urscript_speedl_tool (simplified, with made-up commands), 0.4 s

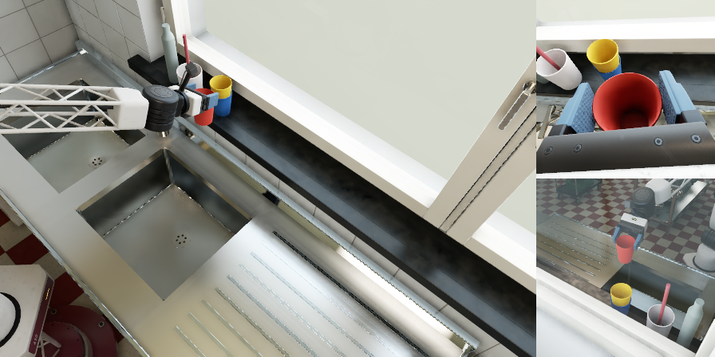R -153 832 897, 50 42 76, 85 -7 -53, 73. Camera 1304, 4 81 58, 100 -5 0

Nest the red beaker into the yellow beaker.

speedl(in_tool([0.067, -0.036, -0.003, 0.03, 0.24, 0.13]), a=5)
rq_move(71)
